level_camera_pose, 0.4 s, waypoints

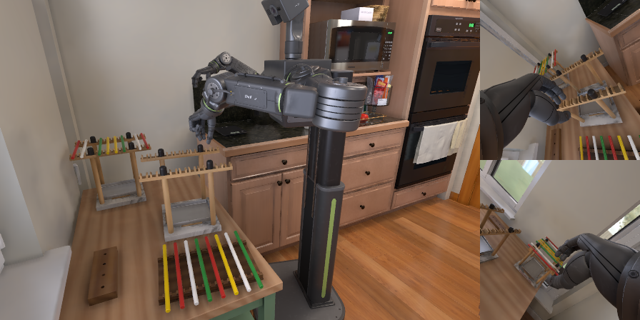R -203 122 1398, -30 92 -24, -72 -39 -57, 38, tips 12 13 105, 20 64 106, 5 65 106, -8 34 56, -18 33 50. L -112 227 810, -8 99 10, 65 12 -75, 21, tips 12 -23 105, 20 -57 105, 5 -56 105, -8 -34 55, -18 -33 50. Base. Camera 614, -1 35 94, 100 2 0
R449531600470592476428461443038t500500500i500500500m500500500r500500500l500500500 L472557453492599510565512425021t500500500i500500500m500500500r500500500l500500500 B500500500

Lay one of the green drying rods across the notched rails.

R449531600469592476427461443038 L483586440487599504593513466020r500500499
